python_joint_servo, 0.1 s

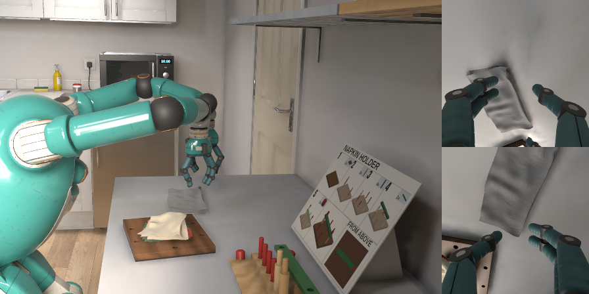R joints 130 41 -89 86 105 -83 48, 531 -5 94, 0 0 -100, 93 38 0, 44, tips 0 -31 146, 12 30 147, -12 30 146. L joints 128 58 -94 86 -73 82 26, 580 154 93, 0 1 -100, 90 -44 0, 56, tips 0 37 146, 12 -36 147, -12 -36 147. Torso joints 355. Base. Camera 305 -1546 559, 19 96 -22, 98 -18 3
right.servo_j([2.271, 0.721, -1.550, 1.495, 1.839, -1.441, 0.843])
right.gripper.move(0.044)
right.move_thumb(0.000, -0.031, 0.146)
right.move_index(0.012, 0.030, 0.147)
right.move_middle(-0.012, 0.030, 0.146)
left.servo_j([2.243, 1.020, -1.642, 1.495, -1.283, 1.428, 0.450])
left.gripper.move(0.056)
left.move_thumb(0.000, 0.037, 0.146)
left.move_index(0.012, -0.036, 0.147)
left.move_middle(-0.012, -0.036, 0.147)
torso.move(0.355)
base.move(0.000, 0.000, 0.000)

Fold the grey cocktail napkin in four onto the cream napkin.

right.servo_j([2.271, 0.725, -1.536, 1.570, 1.832, -1.437, 0.794])
right.move_middle(-0.012, 0.030, 0.147)
left.servo_j([2.244, 1.014, -1.645, 1.501, -1.273, 1.420, 0.339])
left.move_thumb(0.000, 0.038, 0.146)
left.move_index(0.012, -0.036, 0.146)
left.move_middle(-0.012, -0.036, 0.146)
torso.move(0.357)
